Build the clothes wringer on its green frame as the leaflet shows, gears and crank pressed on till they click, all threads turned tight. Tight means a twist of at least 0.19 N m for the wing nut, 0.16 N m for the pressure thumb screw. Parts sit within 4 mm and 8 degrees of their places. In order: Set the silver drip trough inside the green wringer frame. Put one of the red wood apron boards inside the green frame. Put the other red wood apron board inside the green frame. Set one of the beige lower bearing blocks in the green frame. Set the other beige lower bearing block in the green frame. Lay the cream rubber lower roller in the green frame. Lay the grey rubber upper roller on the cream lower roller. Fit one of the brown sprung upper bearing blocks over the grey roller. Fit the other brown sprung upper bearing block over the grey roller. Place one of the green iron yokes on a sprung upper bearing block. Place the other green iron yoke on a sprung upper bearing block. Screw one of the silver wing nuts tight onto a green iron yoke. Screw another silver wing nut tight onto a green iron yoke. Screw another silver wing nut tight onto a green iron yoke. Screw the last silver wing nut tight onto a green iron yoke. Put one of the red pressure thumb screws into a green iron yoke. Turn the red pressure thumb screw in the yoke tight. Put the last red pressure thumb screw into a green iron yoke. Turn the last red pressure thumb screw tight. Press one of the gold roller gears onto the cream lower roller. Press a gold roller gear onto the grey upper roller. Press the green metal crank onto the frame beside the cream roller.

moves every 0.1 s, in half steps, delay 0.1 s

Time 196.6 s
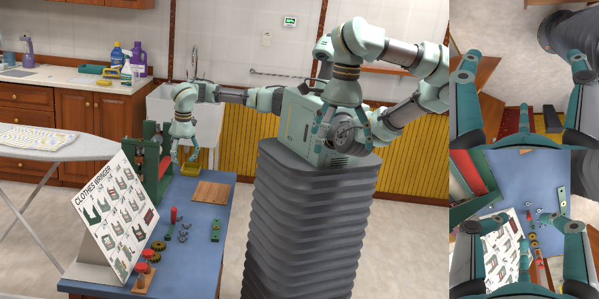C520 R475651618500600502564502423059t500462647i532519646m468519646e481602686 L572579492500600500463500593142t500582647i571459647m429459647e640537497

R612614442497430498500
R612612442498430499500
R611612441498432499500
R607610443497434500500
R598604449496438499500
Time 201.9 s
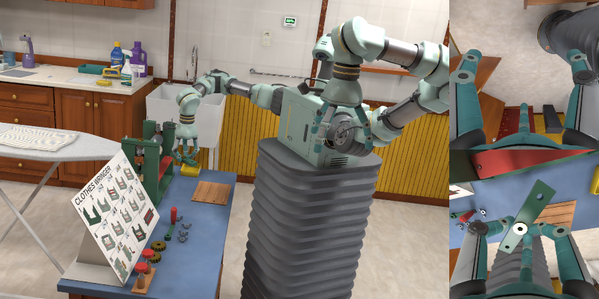C520 R473660658500600500571500570019t500474646i507512641m494512641e501595721 L572578493500600500463500593142t500582647i571459647m429459647e640537497

R425410623500452500500
R425412623500452500500
R425414626500452500500
R427418627502452501500
R425420629500452503500
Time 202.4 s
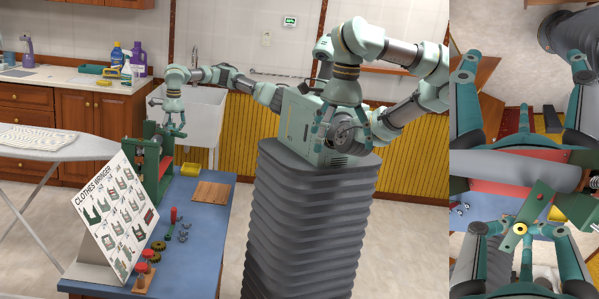C520 R456642685501600499544500590019t500474646i507512641m494512641e510590729 L572578493500600500463500593142t500582647i571459647m429459647e640537497

R428424628502454501500
R436436617502458501500e490462483
R448452600503464502500
R466480569503474502500
R481504538
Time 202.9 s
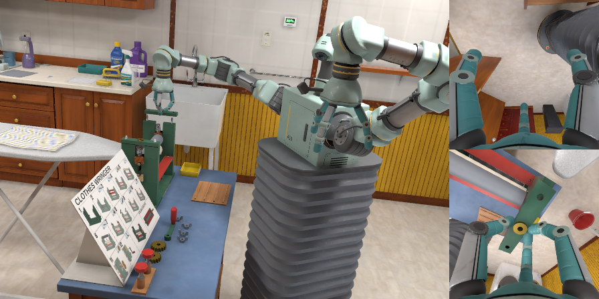C520 R442630710500600499515501599019t500474646i507512641m494512641e510583728 L572578493500600500463500593142t500582647i571459647m429459647e640537497

R492514514502494501500
hold
R503498500
hold
hold
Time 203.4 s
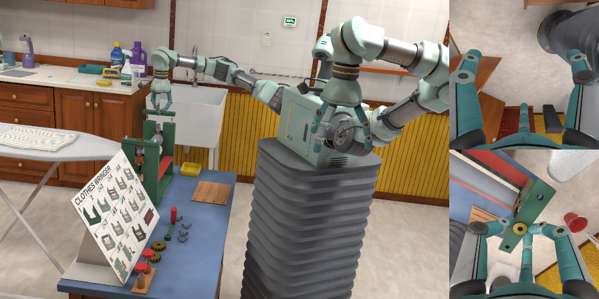C520 R440632714500600499510501599019t500474646i507512641m494512641e509583727 L572578493500600500463500593142t500582647i571459647m429459647e640537497

hold
hold
R505494496
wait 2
R505492496
hold
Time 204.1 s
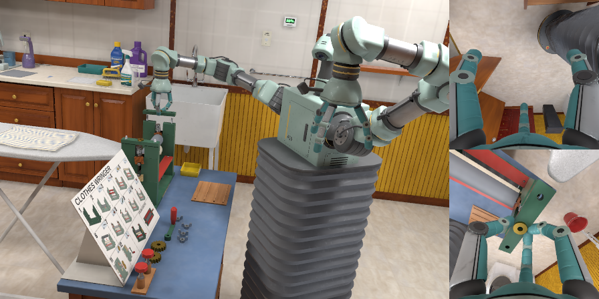C520 R441632713500600500511500599019t500474646i507512641m494512641e509583728 L572578493500600500463500593142t500582647i571459647m429459647e640537497

hold
R504500501496500502500
R503508502493500503500
R503514502
R504514501496500502500
R504518498
